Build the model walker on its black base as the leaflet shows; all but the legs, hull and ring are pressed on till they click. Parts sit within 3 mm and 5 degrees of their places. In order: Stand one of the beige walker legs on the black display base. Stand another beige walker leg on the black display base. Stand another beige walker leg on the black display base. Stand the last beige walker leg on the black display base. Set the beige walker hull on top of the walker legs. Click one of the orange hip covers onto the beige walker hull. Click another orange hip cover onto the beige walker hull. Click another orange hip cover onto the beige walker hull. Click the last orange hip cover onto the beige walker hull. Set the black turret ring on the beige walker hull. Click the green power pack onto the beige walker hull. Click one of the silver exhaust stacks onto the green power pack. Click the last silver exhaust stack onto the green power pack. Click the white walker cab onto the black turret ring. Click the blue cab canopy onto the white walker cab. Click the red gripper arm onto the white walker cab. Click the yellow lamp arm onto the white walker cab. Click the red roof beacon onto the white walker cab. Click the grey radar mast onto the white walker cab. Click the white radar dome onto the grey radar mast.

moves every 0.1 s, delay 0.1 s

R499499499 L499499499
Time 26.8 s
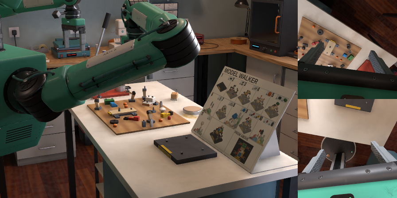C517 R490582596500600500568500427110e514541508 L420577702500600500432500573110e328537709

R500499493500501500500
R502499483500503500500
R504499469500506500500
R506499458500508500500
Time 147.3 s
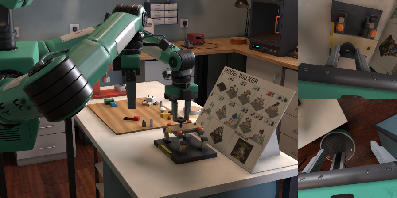C517 R487582520500600500507500400110e456550436 L528627609501600500593500537036e467556678

hold
hold
hold
L498499502
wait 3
L499500500
L500502500
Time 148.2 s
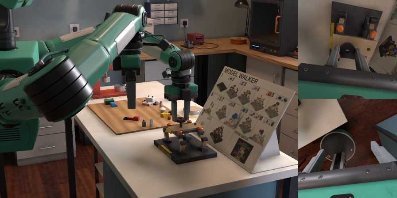C517 R487582520500600500507500400110e456550436 L528627609501600500593500537036e467556678

L500504501
L499505501
L499505501
L499505501
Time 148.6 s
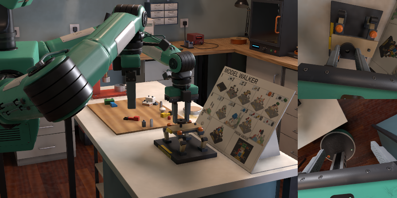C517 R487582520500600500507500400110e456550436 L528629609501600500593499537036e467557678

L499504501
L498502501
hold
L498500500
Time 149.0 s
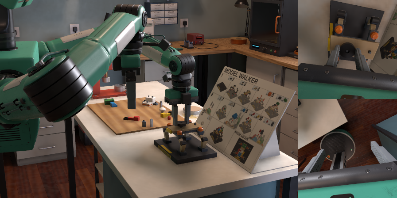C517 R487582520500600500507500400110e456550436 L528631609501600500593500537036e467558678

L499500499
hold
L500499501
hold
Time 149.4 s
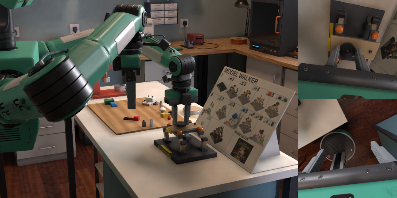C517 R487582520500600500507500400110e456550436 L528631609501600500593500537036e467558678

L499501502
L498503501
L498505500
L499505500
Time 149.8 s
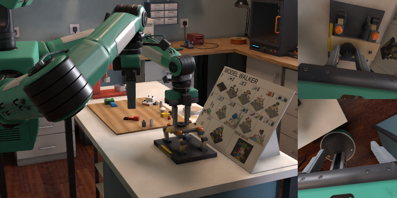C517 R487582520500600500507500400110e456550436 L528632609501600500593500537036e468559678

L499503501
hold
hold
L499499501
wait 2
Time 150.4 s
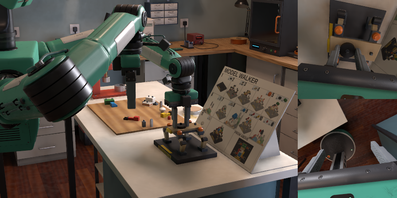C517 R487582520500600500507500400110e456550436 L529633609501600500593500537036e468559678

hold
L499499501500500500510
hold
hold
hold
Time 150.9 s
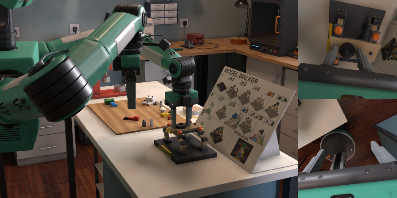C517 R487582520500600500507500400110e456550436 L529633609500600500593500537046e468559678

hold
L496494504
L493487510
L487483522
L481485533500501500500
L477488542500502500500e476491536
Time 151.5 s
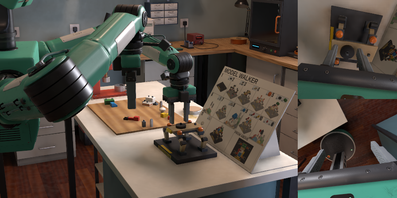C517 R487582520500600501507501400110e456550436 L525628615501600500593499537046e462556687

L474490547500502500500e471491539
L472492549500502500500
L472494549
L473496549500502501500e465502537
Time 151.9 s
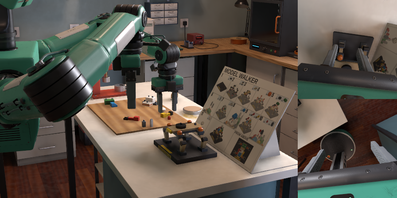C517 R487582520500600501507501400110e456550436 L514624635501600500594499534046e448554704

L473497549500502501500e463502535
L472497549500502500500e461504533
L472498549e460506531
L473499549500502501500e460509528
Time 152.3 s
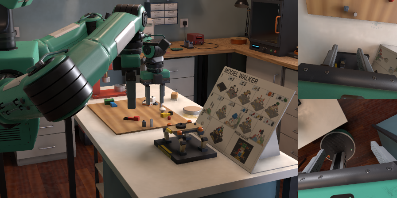C517 R487582521500600501507500400110e456550436 L503623656501600499595499532046e431555720

L473499549500502501500e458509526
L472501548e457509523
L472501549501502500500
L473501549
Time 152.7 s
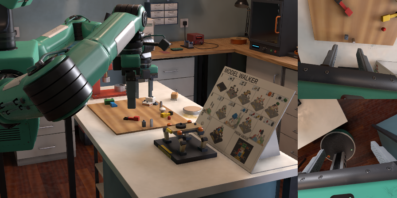C517 R487582521500600500507500400110e456550436 L492624677501600499596500529046e411560730

L473502548500502500500
L473503548
L473503548500502500500e460513509
L473503548
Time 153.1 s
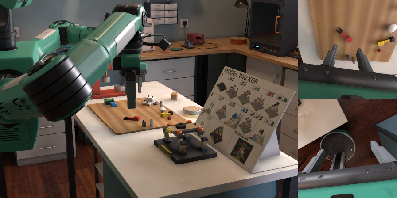C517 R487582521500600500507500400110e456550436 L480625698501600499596499527046e392567736

L473504548501502500500
L473506548
L474506548501502501500
L474507548
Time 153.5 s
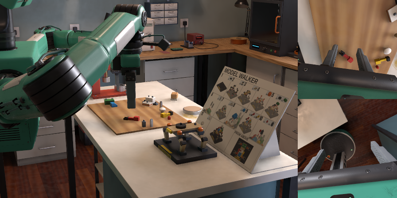C517 R487582521500600500507500400110e456550436 L469627719501600499597499524046e376574738

L474509548500502500500
L474510546
L475512543501502500500
L478514538
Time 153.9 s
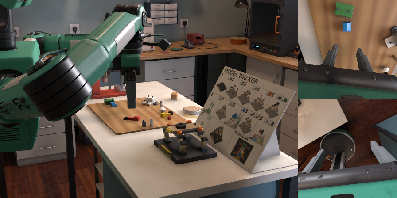C517 R487582521500600500507500400110e456550436 L458632740501600499598500522046e364580737

L482515532
L486516523
L490518515
L495515507
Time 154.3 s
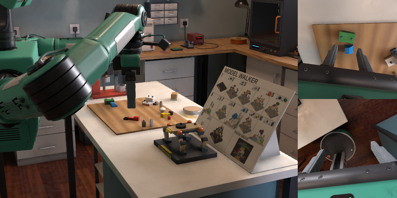C517 R487582521500600500507500400110e456550436 L451639753500600499598500520046e359582737

L498512502
L499506500
hold
hold
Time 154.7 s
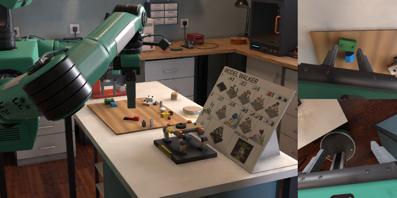C517 R487582521500600500507500400110e456550436 L451644754500600500598500521046e359582737

hold
L500499499
L500501498500501500514
L500507497
L500513497
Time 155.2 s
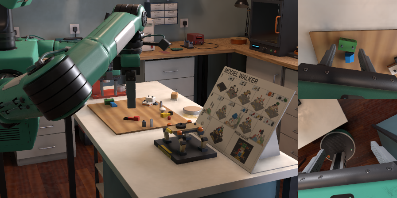C517 R487582521500600500507500400110e456550436 L451645754500600500598500520060e359582737

L500516498
L500516499
L499512499
L499507499
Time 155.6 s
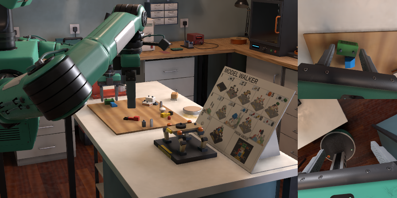C517 R487582521500600500507500400110e456550436 L451652753500600500598500520060e361582737

hold
hold
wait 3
L500499498
hold
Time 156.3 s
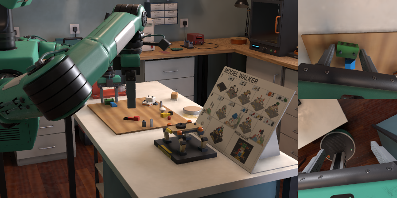C517 R487582521500600500507500400110e456550436 L451653753500600500598500520060e361582737

hold
L499498499
hold
L499499499500500500460
L499499499500500500460
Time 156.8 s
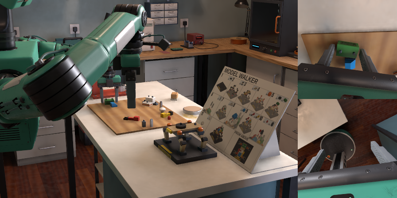C517 R487582521500600500507500400110e456550436 L451653753500600500598500520051e361582737

L499499499500500500460
L499499499500500499490
L499498499500500499490
L500490499500500500490
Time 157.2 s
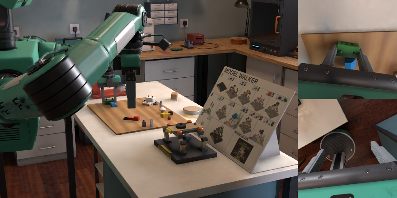C517 R487582521500600500507500400110e456550436 L451653753501600500598499520047e360582737

L501480497
L505471491500501500500
L510465483500503500500
L517464473500508500500
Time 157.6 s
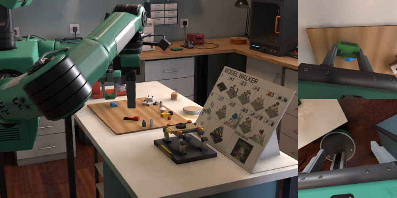C517 R487582521500600500507500400110e456550436 L453642749501600500598499518047e361581737

L522467465500511500500
L525472460500513500500
L526476458500513501500
L527480457500513500500
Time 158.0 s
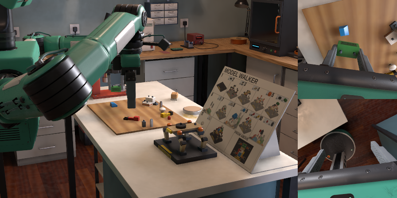C517 R487582521500600500507500400110e456550436 L464630733500600500600500500047e371578738

L528483455500514500500e534486501
L528485455500514500500e537483499
L528487455500513500500e540483497
L528489455499513500500e541485495
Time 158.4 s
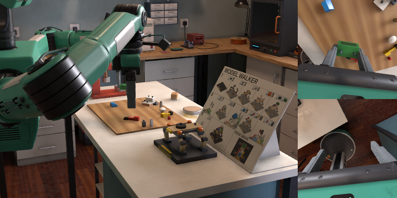C517 R487582521500600500507500400110e456550436 L476624714500600500598500480047e386571738

L528490454499513500500
L529491454500513499500
L529492454500513499500
L529493454499514500500e544486486
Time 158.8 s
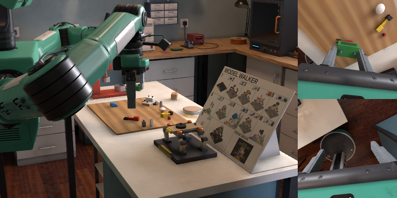C517 R487582521500600500507500400110e456550436 L489620695500600500592500461047e404566734

L529494455499514500500
L529495455500513499500
L529496454500513499500
L529496454500513499500e545493475
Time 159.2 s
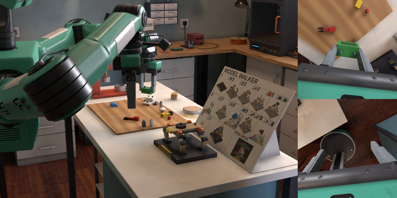C517 R487582521500600500507500400110e456550436 L502618675500600500582500443047e423562726

L529498454500513500500e544493472
L528498454500513500500e543496470
L529499455499513499500e541497468
L529500455499513499500
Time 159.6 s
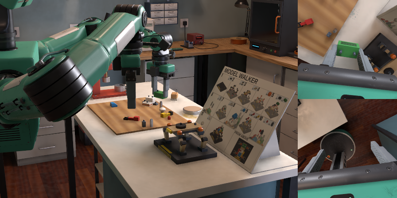C517 R487582521500600500507500400110e456550436 L515618655500600500570500428047e441559713

L528501455500513499500
L528501455500513499500
L529502455500514499500e535503459
L528504457500513500500e532502457
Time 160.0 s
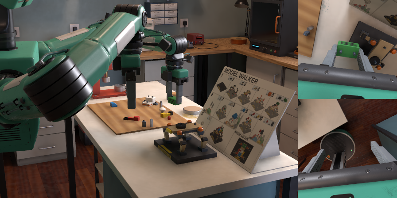C517 R487582520500600500507500400110e456550436 L527619635500600500554500416047e457560697

L527505458500512500500e528505458
L523507463499510499500e524507462
L520508469499509499500
L515508477500506499500
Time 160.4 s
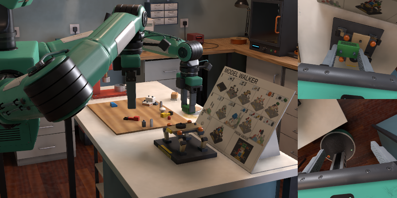C517 R487582520500600500507500400110e456550436 L538622619499600500540500408047e467562680

L510510484
L506510491
L502509497
L500506499
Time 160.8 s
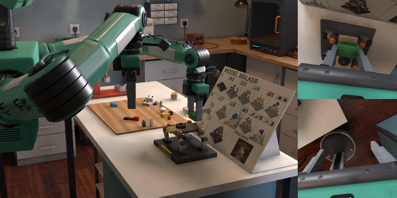C517 R487582520500600500507500400110e456550436 L541626614500600500538500407047e470565674

L499504500
hold
L499500501
hold
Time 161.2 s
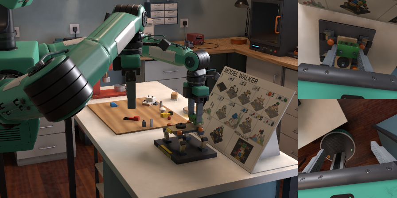C517 R487582520500600500507500400110e456550436 L542628614500600500538500407047e470566674

hold
hold
hold
L498499502
L498499503
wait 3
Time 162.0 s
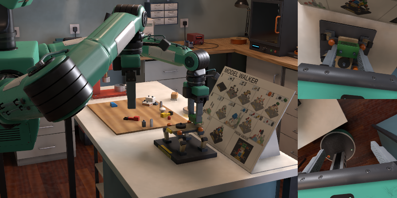C517 R487582520500600500507500400110e456550436 L541628614500600500538500407047e470566675

L499500500500501500500
L498502501
L498503501
L498504501
L499504501
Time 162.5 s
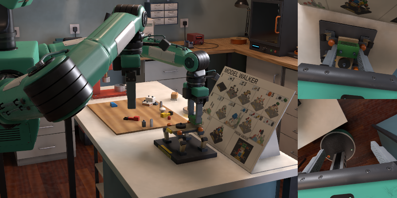C517 R487582520500600500507500400110e456550436 L541629614500600500537500407047e470567675

L499505501
L499506501
L499507501
L499509501
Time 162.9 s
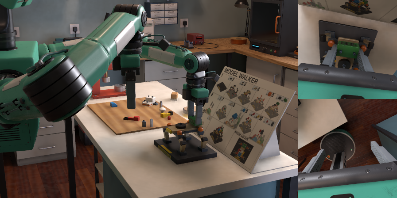C517 R487582520500600500507500400110e456550436 L541630614500600500537500407047e470567675

L499511501
L499512501
L499513501
L499500501500500500500
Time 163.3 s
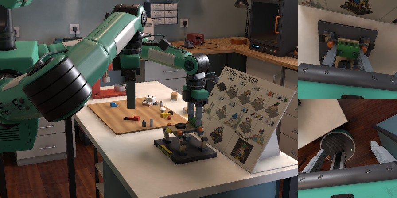C517 R487582520500600500507500400110e456550436 L541631614500600500537500407047e471568675

hold
hold
hold
hold
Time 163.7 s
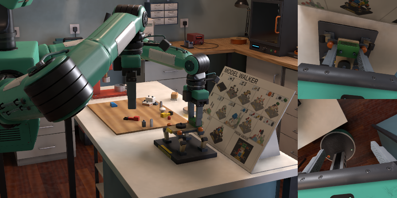C517 R487582520500600500507500400110e456550436 L541631614500600500537500407047e471568675

hold
L498500500500500500510
L498500500499500500509
hold
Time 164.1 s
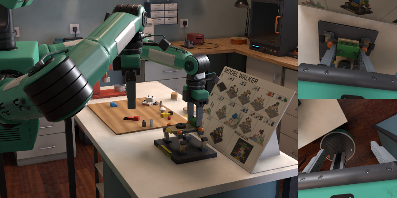C517 R487582520500600500507500400110e456550436 L541632614500600500537500407056e471569675

hold
L499498501
L498490502
L497480503
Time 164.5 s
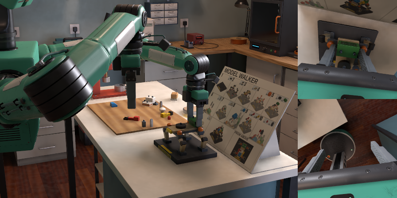C517 R487582520500600500507500400110e456550436 L541630615500600499537499407056e470568676

L492472510
L486469519501499500500e489483517
L478472530500498500500e483482528
L472480538500498500500
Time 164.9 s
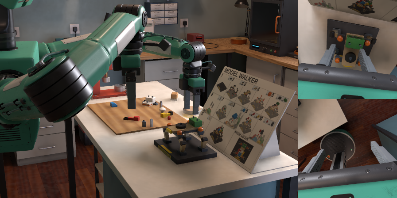C517 R487582520500600501507501400110e456550436 L536619622500600500538500408056e465561684

L468490544500498500500
L467497546500497501500
L468504546500497501500e469502540
L468509544e467503538
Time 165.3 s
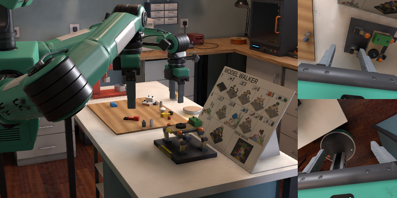C517 R487582521500600500507500400110e456550436 L523617641500600500542500409056e452560702

L468513543500498500500e467509536
L469517543500497500500e467512533
L471521540500497501500e468513529
L474525536500498501500e471513524
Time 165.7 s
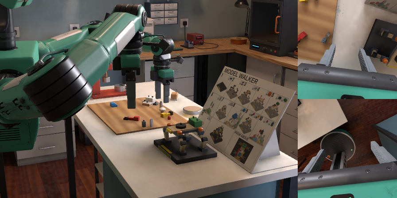C517 R487582521500600500507500400110e456550436 L510624659501600500545499411056e437564717

L478527530
L483527523500499500500
L488525514
L493523508
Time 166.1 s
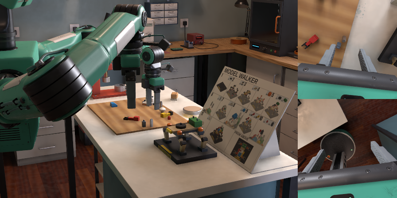C517 R487582521500600500507500400110e456550436 L503636669500600499547499411056e428570724

L497518504
L498513501
L499507500
hold
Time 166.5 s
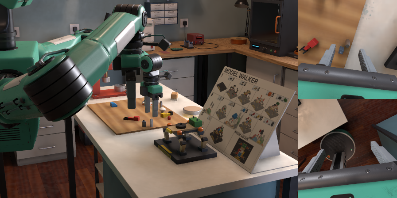C517 R487582521500600500507500400110e456550436 L502642670500600500547500411056e428573725

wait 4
L500499499
hold
hold
hold
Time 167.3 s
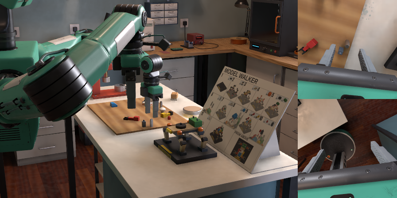C517 R487582521500600500507500400110e456550436 L503642670500600500547500411056e428573725

L498506500500499500470
L498514500e504504498
L499519500e504505498
L499520500e504506498
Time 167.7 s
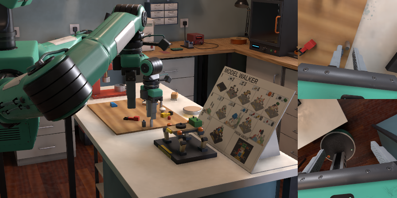C517 R487582521500600500507500400110e456550436 L503647670500600500547500412026e429574724

L499516500
L499510500
hold
L499501501
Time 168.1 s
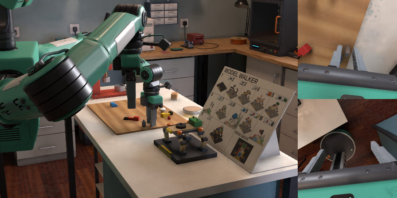C517 R487582521500600500507500400110e456550436 L502653670500600500547500412026e430576724

hold
hold
L499499500500500500474
hold
hold
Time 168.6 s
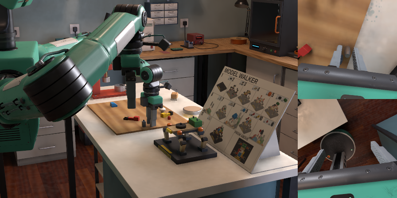C517 R487582521500600500507500400110e456550436 L503653670500600500547500412014e430576724

hold
L499497500
L499489499
L500478499
